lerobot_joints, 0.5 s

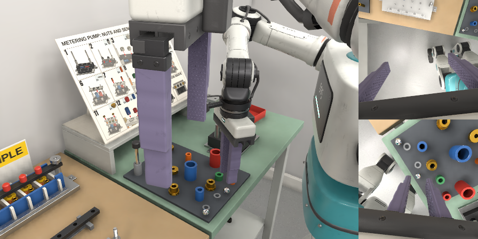R joints 104 17 -97 119 -80 81 68, 311 -16 73, 0 0 -100, 53 -85 0, 33. L joints 162 55 -121 97 -47 115 -139, 330 320 366, 0 0 -100, 0 -100 0, 128. Torso joints 329. Base. Camera 240 609 549, 27 -84 -47, -95 -31 0
{"right_j1.pos": 103.8, "right_j2.pos": 17.0, "right_j3.pos": -97.0, "right_j4.pos": 118.6, "right_j5.pos": -79.6, "right_j6.pos": 81.1, "right_j7.pos": 67.8, "right_grip.pos": 26, "left_j1.pos": 162.0, "left_j2.pos": 54.5, "left_j3.pos": -121.5, "left_j4.pos": 97.3, "left_j5.pos": -47.4, "left_j6.pos": 115.1, "left_j7.pos": -138.9, "left_grip.pos": 100, "t1.pos": 329.4, "forward.pos": 0.0, "left.pos": 0.0, "turn_left.pos": 0.0}

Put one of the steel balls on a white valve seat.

{"right_j1.pos": 101.0, "right_j2.pos": 15.9, "right_j3.pos": -101.5, "right_j4.pos": 118.8, "right_j5.pos": -84.6, "right_j6.pos": 77.5, "right_j7.pos": 69.0, "right_grip.pos": 26, "left_j1.pos": 162.0, "left_j2.pos": 54.6, "left_j3.pos": -121.5, "left_j4.pos": 97.5, "left_j5.pos": -47.5, "left_j6.pos": 115.0, "left_j7.pos": -138.9, "left_grip.pos": 100, "t1.pos": 330.0, "forward.pos": 0.0, "left.pos": 0.1, "turn_left.pos": 0.0}
